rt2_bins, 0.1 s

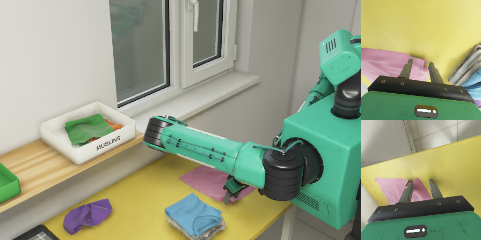R 426 -181 804, 41 0 -91, -91 0 -41, 44. L 417 36 804, 34 0 -94, 0 100 0, 44. Base. Camera -458 1077 1907, 65 -58 -49, -67 -75 0

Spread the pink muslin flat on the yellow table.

0 128 128 128 128 128 128 152 128 128 128 128 128 128 152 128 128 128
